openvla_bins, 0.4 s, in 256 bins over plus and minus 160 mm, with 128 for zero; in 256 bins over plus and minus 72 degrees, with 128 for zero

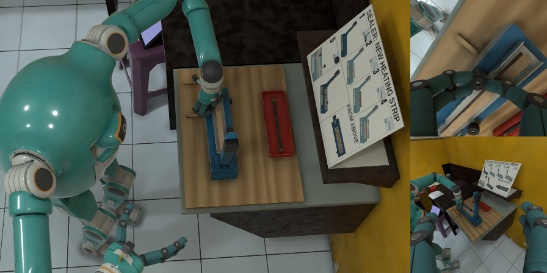R -117 208 1315, 53 -56 63, 82 54 -21, 126, tips 0 -75 146, 12 74 147, -12 74 147. L 15 -95 1980, -3 45 89, 74 -59 32, 16, tips 0 17 129, 12 -16 131, -12 -16 131. Base. Camera 1816, 2 -45 -89

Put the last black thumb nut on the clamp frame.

128 128 128 128 128 128 255 128 128 128 128 128 128 128 128 128 128 129 127 125 166 204 3 128 127 127 128 129 127 128 128 127 128 128 128
